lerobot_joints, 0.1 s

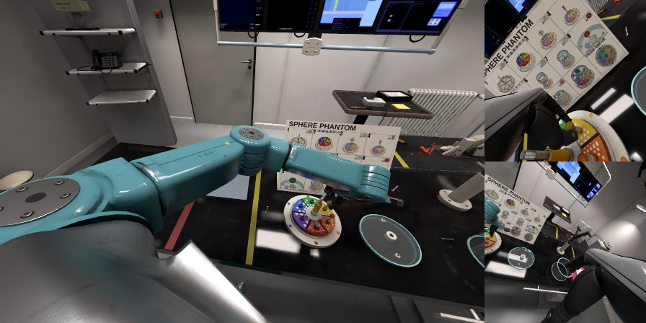R joints 25 115 10 124 108 -73 37, 341 -356 427, 0 0 -100, 100 0 0, 96, tips 15 -12 123, 21 106 124, 4 106 125. L joints 80 4 -94 72 48 -90 104, 535 24 94, -7 -2 -100, -84 -53 7, 8, tips 15 -29 124, 16 -60 126, 7 -45 63. Torso joints 457. Base. Head 39 42. Camera 93 53 571, 58 47 -67, 63 -77 0
{"right_j1.pos": 25.4, "right_j2.pos": 115.4, "right_j3.pos": 10.4, "right_j4.pos": 124.3, "right_j5.pos": 108.5, "right_j6.pos": -72.7, "right_j7.pos": 36.8, "right_grip.pos": 100, "right_thumb_x.pos": 15.0, "right_thumb_y.pos": -12.0, "right_thumb_z.pos": 123.1, "right_index_x.pos": 21.2, "right_index_y.pos": 105.6, "right_index_z.pos": 124.3, "right_middle_x.pos": 4.0, "right_middle_y.pos": 106.3, "right_middle_z.pos": 125.3, "left_j1.pos": 79.9, "left_j2.pos": 3.8, "left_j3.pos": -94.0, "left_j4.pos": 72.1, "left_j5.pos": 47.6, "left_j6.pos": -90.3, "left_j7.pos": 103.7, "left_grip.pos": 9, "left_thumb_x.pos": 15.3, "left_thumb_y.pos": -29.2, "left_thumb_z.pos": 124.5, "left_index_x.pos": 15.7, "left_index_y.pos": -60.4, "left_index_z.pos": 125.7, "left_middle_x.pos": 6.6, "left_middle_y.pos": -44.7, "left_middle_z.pos": 62.6, "t1.pos": 456.9, "forward.pos": 0.0, "left.pos": 0.0, "turn_left.pos": 0.0, "pan.pos": 39.4, "tilt.pos": 41.9}

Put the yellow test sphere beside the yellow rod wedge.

{"right_j1.pos": 25.4, "right_j2.pos": 115.4, "right_j3.pos": 10.4, "right_j4.pos": 124.3, "right_j5.pos": 108.5, "right_j6.pos": -72.7, "right_j7.pos": 36.8, "right_grip.pos": 100, "right_thumb_x.pos": 15.0, "right_thumb_y.pos": -12.0, "right_thumb_z.pos": 123.1, "right_index_x.pos": 21.2, "right_index_y.pos": 105.6, "right_index_z.pos": 124.3, "right_middle_x.pos": 4.0, "right_middle_y.pos": 106.3, "right_middle_z.pos": 125.3, "left_j1.pos": 79.9, "left_j2.pos": 3.8, "left_j3.pos": -94.0, "left_j4.pos": 72.1, "left_j5.pos": 47.6, "left_j6.pos": -90.3, "left_j7.pos": 103.7, "left_grip.pos": 12, "left_thumb_x.pos": 15.3, "left_thumb_y.pos": -26.7, "left_thumb_z.pos": 124.5, "left_index_x.pos": 15.2, "left_index_y.pos": -62.9, "left_index_z.pos": 125.7, "left_middle_x.pos": 6.6, "left_middle_y.pos": -44.7, "left_middle_z.pos": 62.5, "t1.pos": 456.8, "forward.pos": -0.1, "left.pos": 0.0, "turn_left.pos": 0.0, "pan.pos": 39.3, "tilt.pos": 41.9}
